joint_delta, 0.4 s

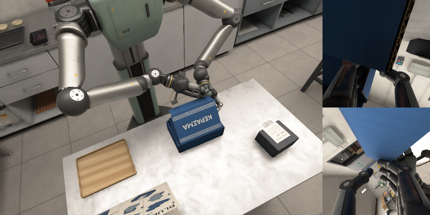R joints 78 27 -124 124 29 -48 -83, 467 122 200, 60 71 -36, -59 8 -81, 13, tips 0 -16 145, 23 12 145, 0 15 146, -23 15 147. L joints 45 50 -112 110 62 -23 -35, 545 133 108, 92 -36 -16, 34 93 -16, 0, tips 0 4 140, 23 -10 147, 0 -10 146, -23 -10 146. Torso joints 833. Base. Camera 896 -281 867, -56 24 -80, 52 85 -11

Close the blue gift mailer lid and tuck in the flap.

R498500498496501503500501t500500500i500517505m500500500r500500500 L503504501506496496502501t500501500i500499500m500499500r500499500 B500500500
